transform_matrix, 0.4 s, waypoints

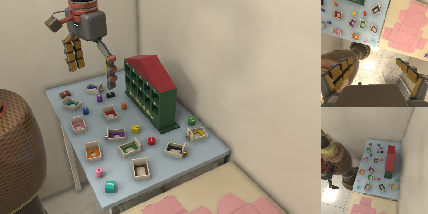R 234 -396 490, 0 0 -100, 0 -100 0, 132. Base. Camera -150 -967 881, 61 54 -59, 67 -74 1
matrix: 1.000 -0.001 0.001 0.234 -0.001 -1.000 0.002 -0.396 0.001 -0.002 -1.000 0.490; gripper: 0.132
base: 0.000 0.000 0.000

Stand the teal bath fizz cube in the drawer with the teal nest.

matrix: 1.000 0.000 -0.001 0.237 0.000 -1.000 0.002 -0.395 -0.001 -0.002 -1.000 0.391
